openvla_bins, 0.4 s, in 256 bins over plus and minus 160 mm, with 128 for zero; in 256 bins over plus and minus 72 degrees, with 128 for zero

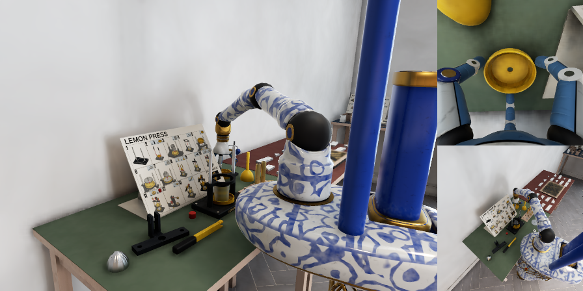R 16 122 1410, -2 97 25, -95 6 -31, 95, tips 0 -55 147, 48 28 146, -48 28 146. Base. Camera 493, 2 -97 -24

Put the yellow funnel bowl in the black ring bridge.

128 128 128 128 128 128 133 128 133 128 120 123 128 136 123 128 128 128 128
